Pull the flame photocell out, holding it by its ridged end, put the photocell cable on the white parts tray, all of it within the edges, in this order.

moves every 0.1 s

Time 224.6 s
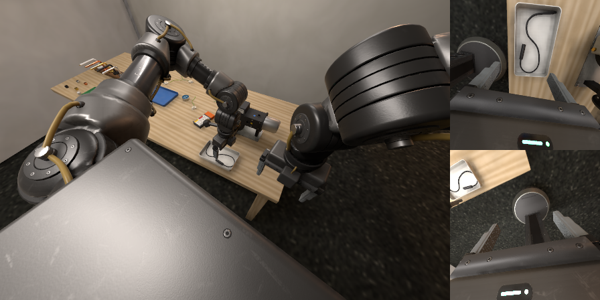C555 R537594290500600500580500440110e593504274 L498644353492599507560500580099e459543371

hold
hold
hold
hold
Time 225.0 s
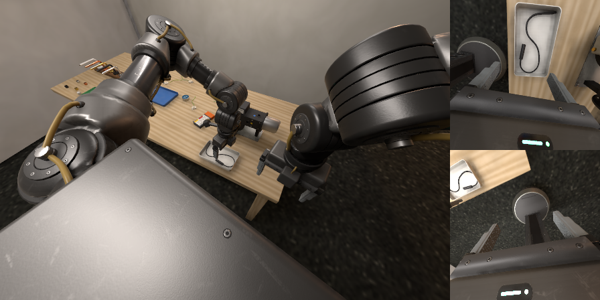C555 R537594289500600500580500440110e593504274 L498644353492599507560500580099e459543370

hold
hold
hold
hold
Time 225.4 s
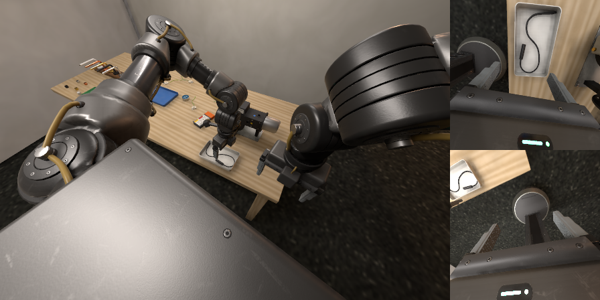C555 R537594289500600500580500440110e593504274 L498644353492599507560500580099e459543371

done
